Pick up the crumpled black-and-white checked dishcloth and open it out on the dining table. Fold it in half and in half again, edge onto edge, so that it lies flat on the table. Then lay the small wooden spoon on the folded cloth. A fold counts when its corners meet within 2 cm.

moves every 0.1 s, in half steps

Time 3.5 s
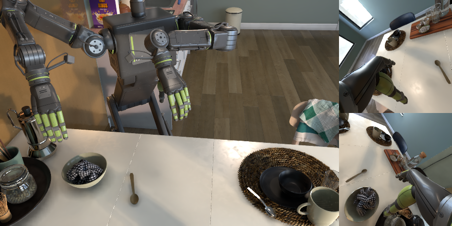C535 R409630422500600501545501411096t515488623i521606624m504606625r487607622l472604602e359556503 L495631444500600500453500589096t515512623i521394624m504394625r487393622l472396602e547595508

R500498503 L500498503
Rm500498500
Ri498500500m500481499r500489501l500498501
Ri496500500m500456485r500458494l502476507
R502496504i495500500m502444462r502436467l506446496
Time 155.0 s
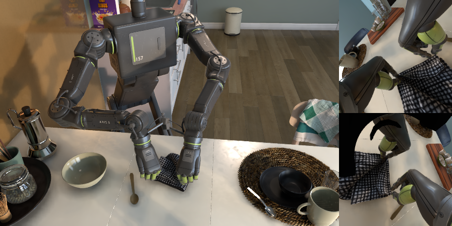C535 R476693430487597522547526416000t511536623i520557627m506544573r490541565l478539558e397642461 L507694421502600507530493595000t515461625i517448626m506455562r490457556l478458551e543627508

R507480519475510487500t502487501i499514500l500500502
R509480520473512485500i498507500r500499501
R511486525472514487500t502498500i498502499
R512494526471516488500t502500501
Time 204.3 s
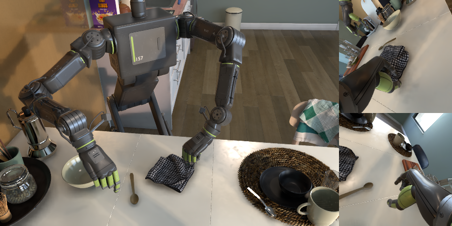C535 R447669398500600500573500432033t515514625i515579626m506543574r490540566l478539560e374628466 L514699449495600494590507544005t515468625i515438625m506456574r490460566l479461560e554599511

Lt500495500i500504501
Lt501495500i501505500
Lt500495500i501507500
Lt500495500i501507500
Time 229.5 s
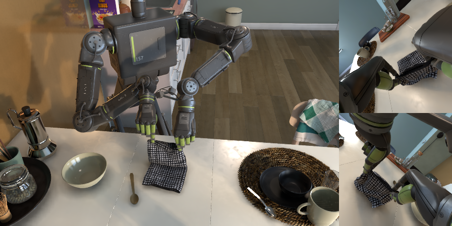C535 R477674455502594467504467406000t515536625i517552626m506545563r490543556l478542551e407669482 L504676447500600501515499599000t516463625i516444627m506455563r490457556l478459551e563601517

R501486506510492501500 L502494504508504499500
R502482510513490500500e508510512 L502492507510504498500
R503484515512488502500e520526535 L501494511510504498500
R504490524507492501500e527536551 L503496518507504498500e499486502
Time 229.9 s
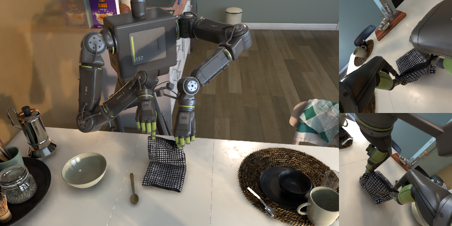C535 R478671457503597475512475404000t516535625i517552626m506545563r490543556l478542551e409671485 L504675448501600507518492598000t516463625i516444627m506455563r490457556l478459551e562599516

R504494527503498500500e529536556 L503498521
R503496518502500501500e520522538 L503498515
Re507508514
L500500503
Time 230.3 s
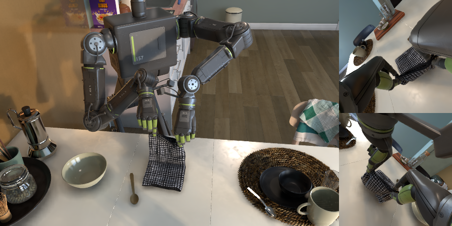C535 R478670460503597476512476404000t516535625i517552626m506545563r490543556l478542551e413676493 L505675451502600508519492598000t516463625i516444627m506455563r490457556l478459551e563597517

hold
R497498503
hold
hold
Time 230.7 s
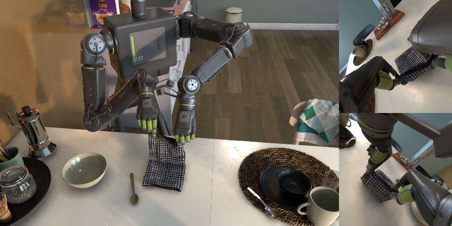C535 R478670460503597476512476404000t516535625i517552626m506545563r490543556l478542551e413676493 L504675451502600508519492598000t516463625i516444627m506455563r490457556l478459551e563597517

hold
R493500486e494504510 L495496491502496501500
R485500472e489508517 L488496480502494501500
R481502463e482504509 L483496473500494500500
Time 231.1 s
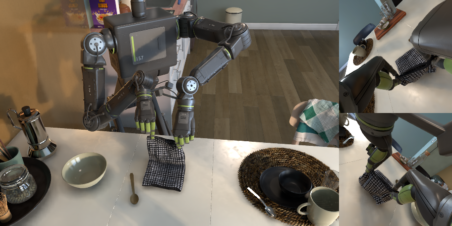C535 R476671456503597476512476404000t516535625i517552626m506545563r490543556l478542551e412677495 L503675448501600509516491598000t516463625i516444627m506455563r490457556l478459551e561597516

R481504458 L485498472498492499500
R483506457 L487500468
R486508457 L490504465500496500500
R489510457 L492508462
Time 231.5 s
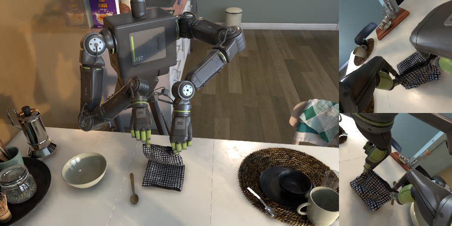C535 R473673446503597476512476404000t516535625i517552626m506545563r490543556l478542551e407676494 L500676440501600509512491599000t516463625i516444627m506455563r490457556l478459551e555599512

R492514457 L492512462
R494516461 L495514462
R494520464 L497516463
R494524464 L497522466
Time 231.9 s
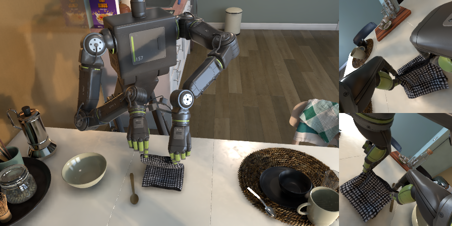C535 R471678437503597477512476404000t516535625i517552626m506545563r490543556l478542551e404675493 L499680432501600509512491599000t516463625i516444627m506455563r490457556l478459551e549603508

R496526468 L496524468
R496526471 L496524471
R498522477 L498520477
R499512489 L502510488e488526495
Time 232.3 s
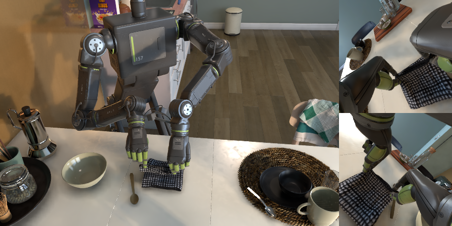C535 R471683431503597477512476404000t516535625i517552626m506545563r490543556l478542551e402674493 L498685426501600509512491599000t516463625i516444627m506455563r490457556l478459551e543609505

Le499512502
L503498503
hold
hold
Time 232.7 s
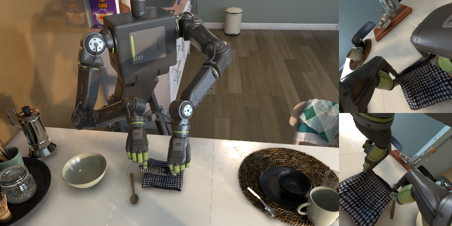C535 R471683431503597476512476404000t516535625i517552626m506545563r490543556l478542551e401674493 L498685425501600509512491599000t516463625i516444627m506455563r490457556l478459551e543611505

hold
R498508496499496502500 L500506497500496500500
R498518490499494502500e484498494 L499516494500494500500e487526497
R496522486500494500500 L499524492500494500500e486536498
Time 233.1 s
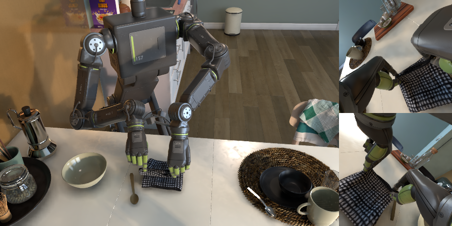C535 R470686429503597476515476404000t516535625i517552626m506545563r490543556l478542551e399673493 L498688424501600509509491599000t515463625i516444627m506455563r490457556l478459551e541613505

R497520485498494499500 L499524492500494500500e486532501
R499520489 L499520494e486528501
R498518493500498500500 L500518497e487526500
R499516494 L500518497e486524498
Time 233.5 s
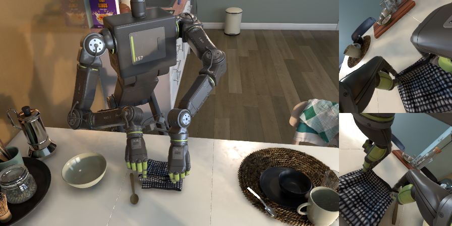C535 R470691426504597476517476404000t516535625i517552626m506545563r490543556l478542551e397673493 L498693423501600509507491599000t515463625i516444627m506455563r490457556l478459551e539619505

R501512496 L498516499e489522501
R501506498
L500500503500498500500
hold
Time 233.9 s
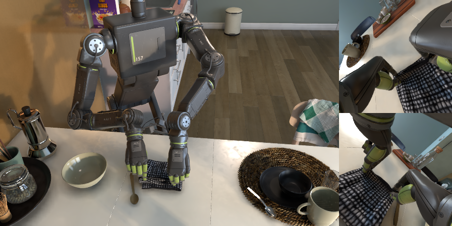C535 R470693426504597476517476404000t516535625i517552626m506545563r490543556l478542551e397673493 L498695422501600509506491599000t515463625i516444627m506455563r490457556l478459551e537622505

R500496503
hold
hold
L502498501492500501500
R500498500 L504496501486500501500e521512509
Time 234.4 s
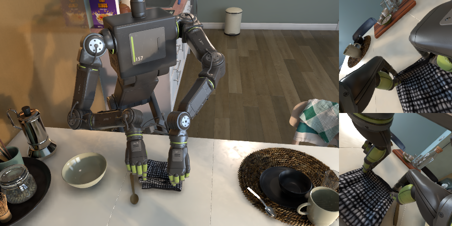C535 R470693426504597476517476404000t516535625i517552626m506545563r490543556l478542551e397673493 L498695422501600505506495600000t515463625i516444627m506455563r490457556l478459551e538622505

R501498498 L506496502483500502500
R501498498 L506498502486500501500e519516511
R500498500 L503498503492500501500
hold
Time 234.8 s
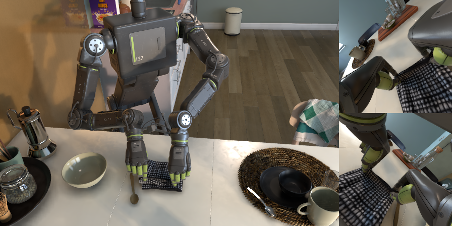C535 R470693425504597476517476404000t516535625i517552626m506545563r490543556l478542551e397673493 L498695421500600497506503600000t515463625i516444627m506455563r490457556l478459551e542625507

hold
hold
R500498500t502527489i505474487m500500501r500500501l500499501 Lt503470486i506532484r500500501
Rt501513495i502489495m500499505r500498503l501498503 L502496501t501485494i503516493m500500503r500500503l500501501
R501496498t500498499i499508499m500498508r500497506l501498506 L501496498t500503499i500497498m500500507r500502508l501502505
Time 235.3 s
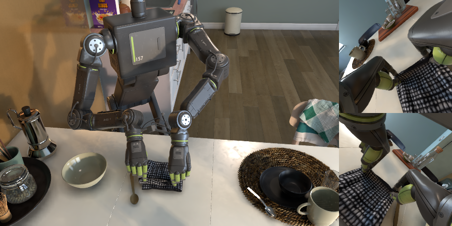C535 R470693425504597476517476404000t516536625i517552626m506544564r490542557l478541552e397673493 L498695421500600497506503600000t516463625i516444627m506455564r490458557l478459551e542625507

R501496496t499492500i498517501m500500506r500498509l501498507 L501496496t500510500i499490499m500501510r500502506l501502508e495514503
R501496496t499490500i498514499m500500506 L501498496t499511500i499489499r500501503e493516502
R501496496t499491500i499511499m500500505l500499503 L500500497t499510499i499490499m500501504r500500502e492514501
R503496497t500497500i500502499m500499503 L498496496t499504500i499497500r500500502e493512502
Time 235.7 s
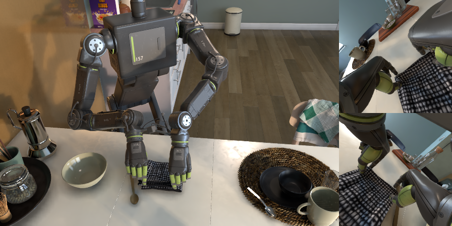C535 R470693423504597476517476404014t515527624i515568625m507544572r490540565l479539559e397673492 L498694420500600497506503600013t515473624i515433625m506456573r490459563l479461559e541627508

R503496497i500499500m500500502 L500496497t500500499m500501501r500501503l500500501e493514502
R503496497 L500498497t500498500r500500502e492510501
L500498497m500500501e492508501
R500496500 Li500501500e496508502
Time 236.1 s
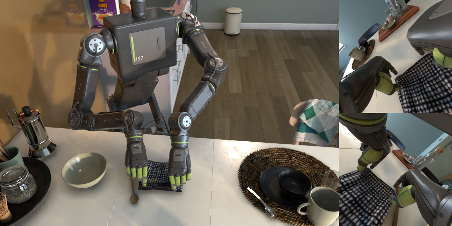C535 R470692422504597476517476404014t515527624i515567625m507543574r490540566l479539559e398673491 L498694419500600497506503600013t515473624i515433626m506457574r490460565l479461560e540629508

hold
hold
L502496501
R502498501
hold
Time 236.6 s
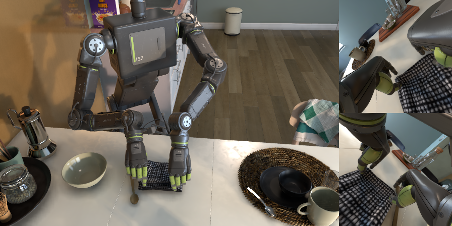C535 R470692422504597476517476404014t515527624i515567625m507543574r490540566l479539559e398673491 L498694419500600497506503600013t515473624i515433626m506457574r490459566l479461560e540630508

R500496503 L500496503
R500484503 L500484503
R500470503 L502468504
R497456497500498500500 L508456506497502500500
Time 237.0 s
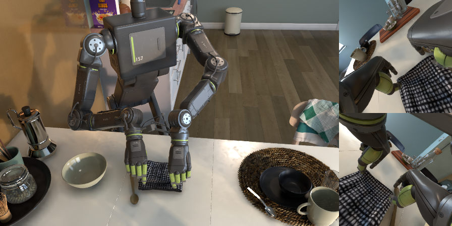C535 R470688422504597476517476405014t515527624i515567625m507543574r490540566l479539559e398672490 L498690419500600497506503600013t515472624i515433626m506457574r490459566l479461560e541628508

R490450487503496500500 L518450510494502501500
R480448471506492502500 L538446516493504502500
R469448456509488502500 L556444523492506501500
R464452452510488503500 L559446526490508502500
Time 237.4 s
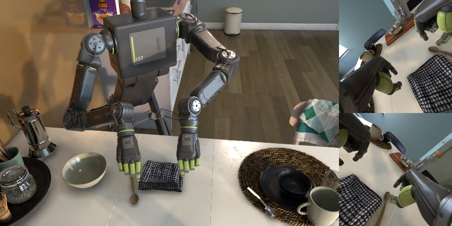C535 R465678415505598481524481405014t515527624i515567625m507543574r490540566l479539559e397667483 L507679422499600491510509599013t515472624i515433626m506457574r490459566l479461560e552623512

R466456456509490502500 L553450524490506502500
R474466465507492501500 L541462519494504501500
R484476479504494501500 L528474513496504499500
R492486491 L514486509
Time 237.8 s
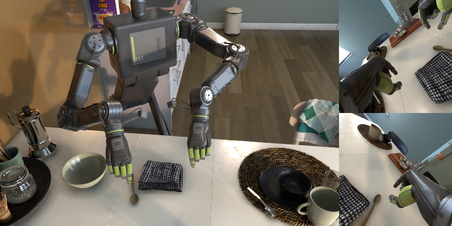C535 R460672408504599486529486405014t515527624i515567625m507543574r490540566l479539559e394661477 L515672425499599486513514598013t515472624i515433626m506457574r490459566l479461560e562619518

hold
R500498503500500500500
hold
R502500504 L499500502
R508506512497502500500 L487506497
R515514523497506500500 L471514491502498501500
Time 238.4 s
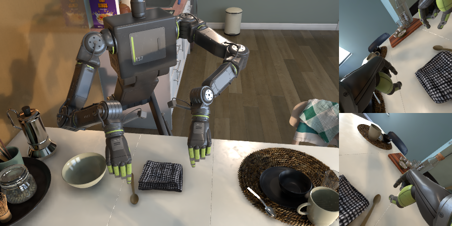C535 R460673408504599486529485405014t515527624i515567625m507543574r490540566l479539559e394662477 L514673425498599486513514598013t515472624i515433626m506457574r490459566l479461560e562620518

R523528538496510499500 L450526485502494501500
R528538547494512498500 L440534478503492500500
R532544553493512499500e513530537 L433542478503492500500
R530546548493512499500e515528536 L438544477503492500500
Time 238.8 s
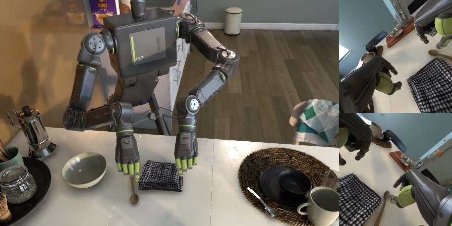C535 R466680417504598482521481404014t515527624i515567625m507543574r490540566l479539559e397668484 L502680420499599489508511599013t515472624i515433626m506457574r490459566l479461560e550624511

R521548531 L459546484
R509546511498502499500 L484544492
R503532500 L499534494
R501520498 L503524497
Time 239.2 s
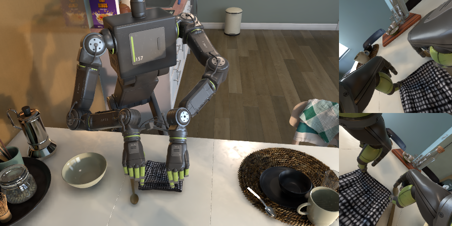C535 R469690421504598480518479404014t515527624i515567625m507543574r490540566l479539559e398671489 L497690417499599490506510599013t515472624i515433626m506457574r490459566l479461560e541628508

R501512498 L501516498
R501512498 L500514500
R500512500 L501514498
R500510500 L501512498
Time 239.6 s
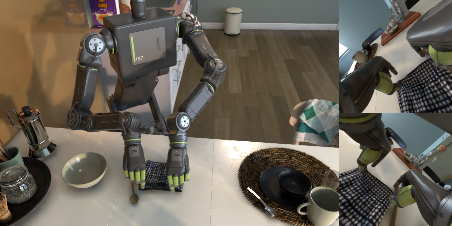C535 R469693420504598480518479404014t515527624i515567625m507543574r490540566l479539559e398672490 L497694416499599489507511599012t515472624i515433626m506457574r490459566l479461560e540630508

L502506501
hold
Rt500501500
Lt500501501
R500498500
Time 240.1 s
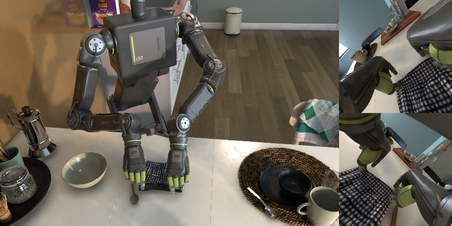C535 R469694420504598480518479404013t515528624i515567625m507543574r490540566l479539559e398672490 L497695416499599489506511599012t515472624i515433626m506457574r490459566l479461560e539631508

R501494496
R504490493 L502496501
R503486490 L502490501
R502482488 L502482501
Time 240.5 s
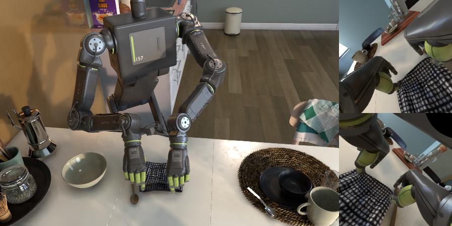C535 R469692418504598480518480404013t515528624i515567625m507543574r490540566l479539559e398671489 L497694416499599489506511599013t515473625i515433626m506457574r490459566l479461560e539630508

R497470495 L506468505t500501500
R486458504 L517454511
R465456517 L541452526e554486519
R446460528 L560458537t500499500e569486529
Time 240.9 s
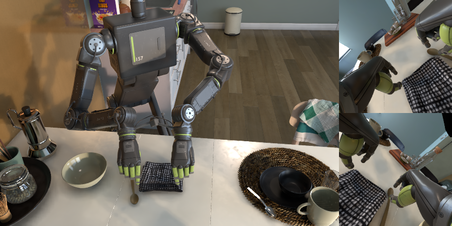C535 R464685419504598480518479404013t515528624i515567625m507543574r490540566l479539559e396670487 L503685419499599489506511599013t515473625i515433626m506457574r490459566l479461560e546627510

R447472529 L556472536
R464480522 L536480525
R481490510 L520490514
hold
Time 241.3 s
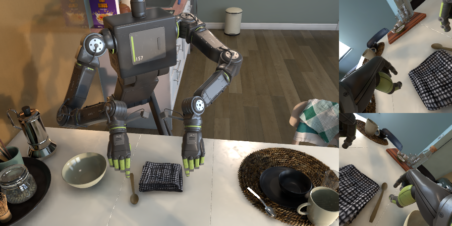C535 R457681422504598480518479404013t515528624i515567625m507543574r490540566l479539559e388668490 L510682423499599489506511599012t515472625i515433626m506457574r490459566l479461560e556625515

hold
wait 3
R502496504
hold
hold
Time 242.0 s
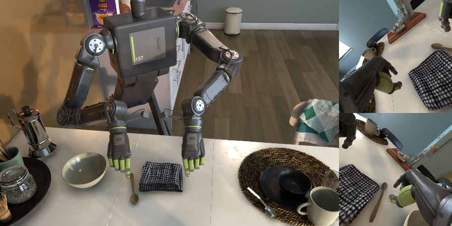C535 R457681422504598480518479404013t515528624i515567625m507543574r490540566l479539559e388668489 L510682423499599489506511599012t515472625i515433626m506457574r490459566l479461560e556625515

hold
R515512497494502501500 L498516496504498498500
R529528493488502498500 L493534489508496499500
R535542490488502498500 L489552488510496501500
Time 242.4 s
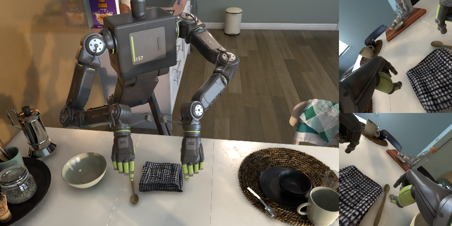C535 R461685421505597475516475405013t515528624i515567625m507543574r490540566l479539559e390670491 L509687422500600494505506600012t515472625i515433626m506457574r490459566l479461560e553626513

R529546490488502498500e517514514 L489556488507496501500
R518542494 L491550495
R507534501 L494536501501498498500
R506520505 L495522503
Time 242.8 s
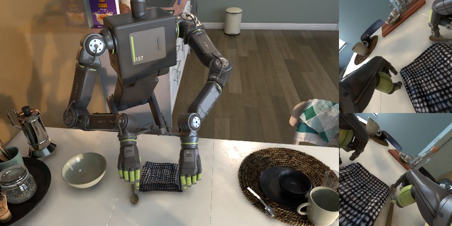C535 R464694419505596471516471406013t515528624i515567625m507543574r490540566l479539559e392672494 L507698421500600497503503600012t515472625i515433626m506457574r490459566l479461560e546631511

R509510505 L493510502
R510502503
R512498505 L499500502
R513498506
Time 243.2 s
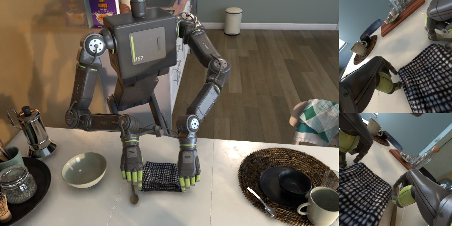C535 R466695420505596471516471406013t515528624i515567625m507543574r490540566l479539559e394673494 L506699420500600497503503600012t515472625i515433626m506457574r490459566l479461560e544631510

R510498506
R506496505 L500496503
hold
hold
hold
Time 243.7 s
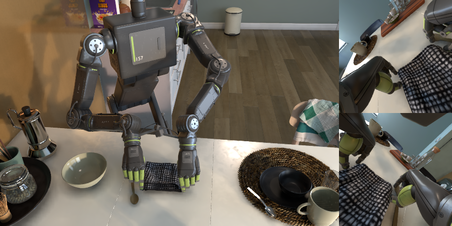C535 R468695420505596471516471406013t515528624i515567625m507543574r490540566l479539559e395673494 L506699420500600497503503600012t515472625i515433626m506457574r490459566l479461560e544631510

R493488502 L507488504
R487478503 L515478504
R487468503 L517462504
R489460501500498500500 L515448507
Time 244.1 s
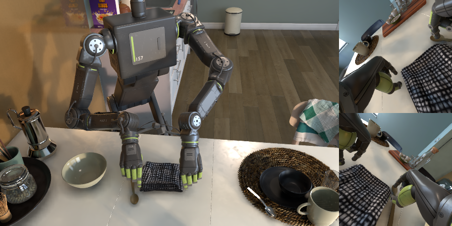C535 R466692421505596471516471406013t515528624i515567625m507543574r490540566l479539559e394673494 L508694421500600497503503600012t515472625i515433626m506457574r490459566l479461560e547629511

R488462495502488501500 L525444523497502500500
R489470491502476501500 L536448541494504501500
R489478488503468503500 L545454553494504501500
R489482488503464503500 L546456557496504502500
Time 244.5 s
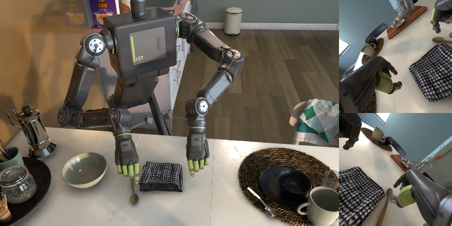C535 R463686419508596474530473409013t515528624i515567625m507543574r490540566l479539559e387667489 L515684428500600493505507600012t515472625i515433626m506457574r490459566l479461560e560624517

R489484485503462503500e446452471 L548460558496504502500
R489484485503462503500e451448472 L548460558494504501500
R489484488503464503500e456450474 L547460560494506501500e558488561
R489484488502464501500 L547460560494506501500
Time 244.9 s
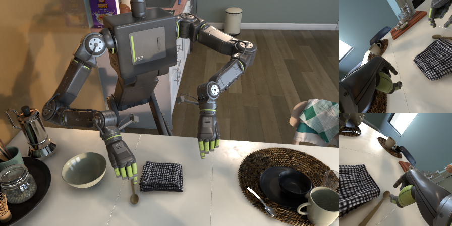C535 R461683415513597479555475420013t515528624i515567625m507543574r490540566l479539559e377657483 L525675440499599489508511599012t515472625i515433626m506457574r490459566l479461560e574620530

R489486488503464503500 L547462560496504502500
R490484487503464503500 L546458557494504501500
R490484487504464501500 L543462554494504501500
R489486488504468501500 L539464550496504502500
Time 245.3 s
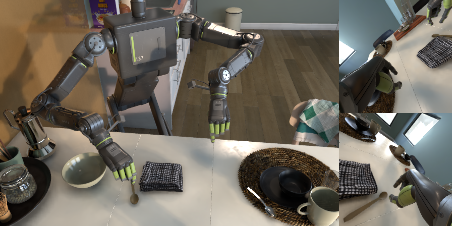C535 R458680412516598485574478437013t515528624i515567625m507543574r490540566l479539559e371647478 L535667452498599484511516598012t515472625i515433626m506457574r490459566l479461560e584617544

R492488491503476500500 L532472540497504500500
R495492496502484501500 L521480528
R498496499502490501500 L510490513
L502496504
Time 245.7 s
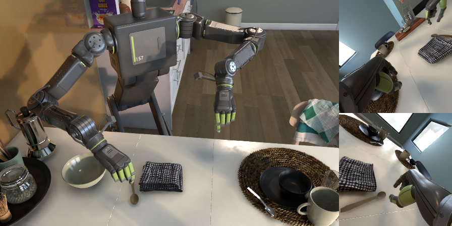C535 R457678411517598489582479447013t515528624i515567625m507543574r490540566l479539559e371644476 L540662458498599483513517598012t515472625i515433626m506457574r490459566l479461560e588614552

L502498501500500500500
hold
R499496504
R499488504e499490502 L499488502e500490500
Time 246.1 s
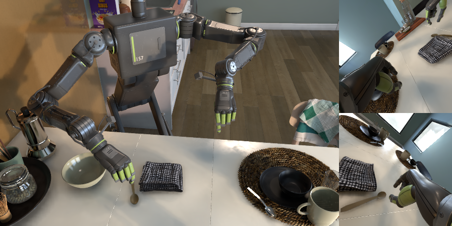C535 R457678411517598489582479447013t515528624i515567625m507543574r490540566l479539559e371644476 L540662458498599483513517598012t515472625i515433626m506457574r490459566l479461560e588614552

R499472502e500474500 L499472502e500474500
R500454500e501460498 L499456502e500460500
R499446502e501456498 L499448502e500454500
R500448503e500456500 L500448503e500452500
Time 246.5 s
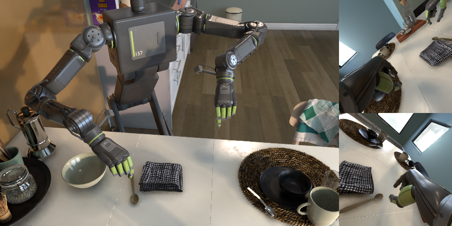C535 R457670411517598489582479447013t515528624i515567625m507543574r490540566l479539559e371636476 L540654457498599483513517598012t515472625i515433626m506457574r490459566l479461560e588606552

R500452503e500456500 L500452503e500454500
R502460501e502460501 L500462503e500460500
R502474501e502470501 L500476503e500472500
R500492503
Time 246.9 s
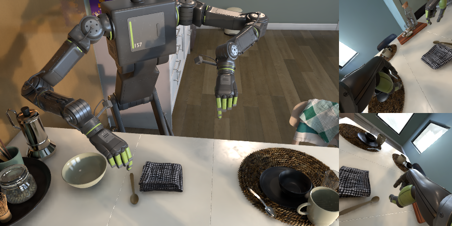C535 R457662410517598489582479447013t515528624i515567625m507543574r490540566l479539559e371627476 L540646457498599483513517598012t515472625i515433626m506457574r490459566l479461560e588598552

hold
hold
hold
hold
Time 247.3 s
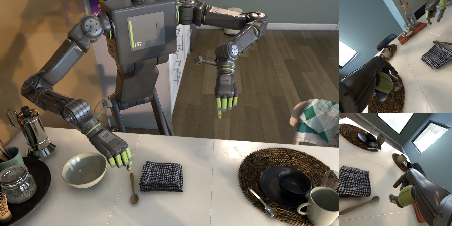C535 R457662411517598489582479447013t515528624i515567625m507543574r490540566l479539559e371627476 L540646458498599483513517598012t515472625i515433626m506457574r490459566l479461560e588598552

R505502504498498499500t500504500i500496500 L488508490499500502500
R509512505498494499500 L472520477
R516522506500490500500t500504500i500495500 L454534462500500503500
R519528505498486499500t500504500i500495500 L442544451502498504500
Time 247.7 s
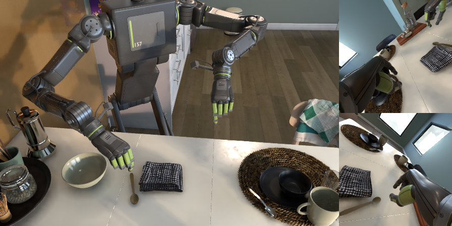C535 R459665411518598489584479451007t515531624i515563625m507543574r490540566l479539559e372629476 L534651453497598483513517598012t515472625i515433626m506457574r490459566l479461560e585601546

R520530507498486499500t500502499i500496499 L434550445
R522532508498486499500t501511496i502488496m500500498r500500498l500501499 L431550442500498503500
R524532509498484499500t500503499i501496499m499500500r499500500l500501500 L429550441499496504500
R525532511500484497500t501510497i502490497m500500498r500500498l500501499 L431552442499496504500
